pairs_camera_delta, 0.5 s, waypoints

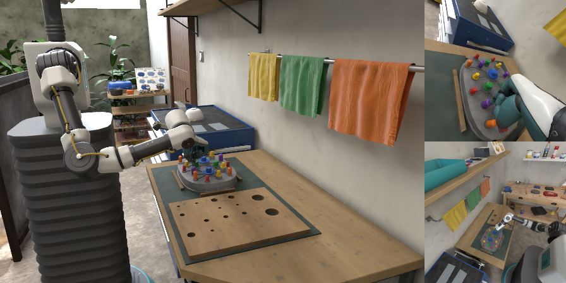R -69 83 1184, 5 93 37, 44 -35 83, 0, tips 21 44 80, 17 48 124, 6 44 75, -10 40 66, -22 39 60. Base. Camera 535, -2 -95 -31

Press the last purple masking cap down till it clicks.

position x=-1 y=+21 z=+6 rotation rx=+0.1 ry=+0.0 rz=+0.0 thumb thumb_x=+0 thumb_y=+0 thumb_z=+0 index index_x=+0 index_y=+0 index_z=+0 middle middle_x=+0 middle_y=+0 middle_z=+0 ring ring_x=+0 ring_y=+0 ring_z=+0 little little_x=+0 little_y=+0 little_z=+0 | base forward=+0 left=+0 turn_left=+0.0
